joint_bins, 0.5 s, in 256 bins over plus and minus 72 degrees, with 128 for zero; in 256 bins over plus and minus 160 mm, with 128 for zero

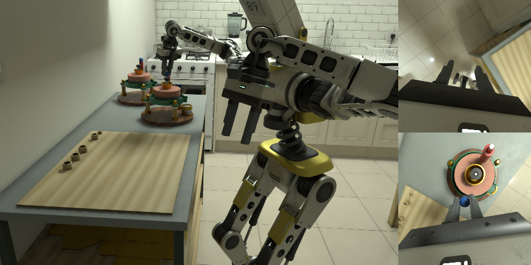R joints 80 117 -59 106 -93 105 65, 206 -606 253, 5 -25 -97, -98 -22 0, 22. L joints 131 65 -102 118 101 -97 -116, 397 281 294, 30 6 -95, 21 -98 0, 50. Torso joints 386. Base. Camera 797 861 575, -43 -82 -37, -89 46 2

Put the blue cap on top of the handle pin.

115 135 134 98 130 120 96 1 128 128 128 128 128 128 128 116 129 128 128 128
